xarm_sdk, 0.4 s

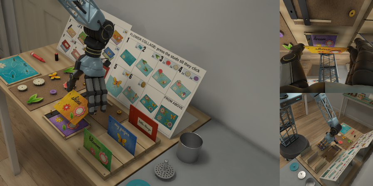R 775 -48 930, -30 1 -95, -15 -99 4, 142, tips 0 -84 176, 30 95 176, 0 81 178, -30 98 175. Base. Camera 110 -757 1666, 67 45 -59, 61 -79 10
arm.set_servo_cartesian([774.7, -47.7, 929.9, 177.7, 17.2, -9.1])
arm.set_gripper_position(794)
arm.move_thumb(0.0, -84.3, 176.4)
arm.move_index(30.3, 95.1, 175.8)
arm.move_middle(0.0, 81.3, 178.3)
arm.move_ring(-30.3, 98.4, 175.1)
base.move(0.0, 0.0, 0.0)

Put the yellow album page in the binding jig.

arm.set_servo_cartesian([761.1, -29.2, 909.1, 176.8, 35.1, -9.8])
arm.set_gripper_position(712)
arm.move_thumb(0.0, -72.4, 179.4)
arm.move_index(30.3, 94.8, 175.9)
arm.move_middle(0.0, 61.4, 181.7)
arm.move_ring(-30.3, 99.0, 174.8)
base.move(-0.2, 0.0, 0.0)
